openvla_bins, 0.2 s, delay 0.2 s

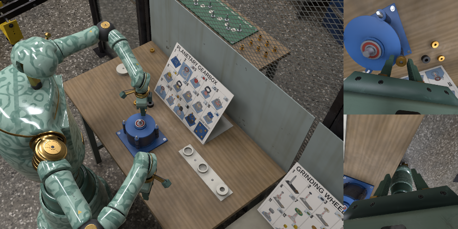R -91 294 1456, 1 60 80, -24 78 -58, 55. L -134 -22 1759, -1 60 80, -1 -80 60, 36. Base. Camera 1511, 0 -60 -80

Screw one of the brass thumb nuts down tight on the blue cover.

128 128 128 128 128 128 128 128 128 128 128 123 124 32 128 128 128
